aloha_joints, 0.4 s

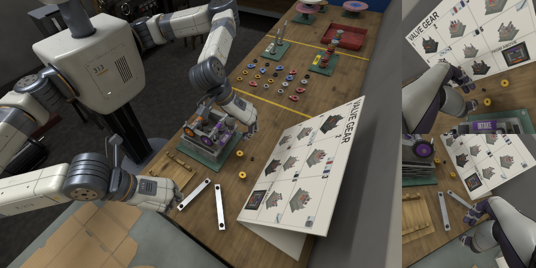R joints 92 60 -84 106 89 -61 7, 560 -214 136, 0 -1 -100, 76 64 -1, 24, tips 15 28 124, 23 66 125, 6 67 125, -10 40 66, -21 39 60. L joints 106 23 -99 92 68 -86 89, 621 71 162, 0 0 -100, -94 -33 0, 19, tips 15 -30 125, 24 -64 125, 6 -64 125, -10 -40 66, -22 -39 59. Torso joints 629. Camera 766 -271 657, -40 44 -80, 80 60 -6
[1.857, 0.401, -1.720, 1.609, 1.190, -1.506, 1.560, 0.20, 0.015, -0.030, 0.125, 0.024, -0.064, 0.125, 0.006, -0.064, 0.125, -0.010, -0.040, 0.066, -0.022, -0.039, 0.059, 1.612, 1.044, -1.466, 1.856, 1.548, -1.065, 0.130, 0.25, 0.015, 0.028, 0.124, 0.023, 0.066, 0.125, 0.006, 0.067, 0.125, -0.010, 0.040, 0.066, -0.021, 0.039, 0.060, 0.629]

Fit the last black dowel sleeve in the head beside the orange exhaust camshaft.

[1.749, 0.323, -1.792, 1.412, 1.127, -1.539, 1.755, 0.20, 0.015, -0.030, 0.125, 0.024, -0.064, 0.125, 0.006, -0.064, 0.126, -0.010, -0.040, 0.066, -0.021, -0.039, 0.059, 1.612, 1.045, -1.465, 1.855, 1.549, -1.065, 0.129, 0.25, 0.015, 0.028, 0.124, 0.023, 0.066, 0.125, 0.006, 0.067, 0.125, -0.010, 0.040, 0.065, -0.022, 0.039, 0.059, 0.629]
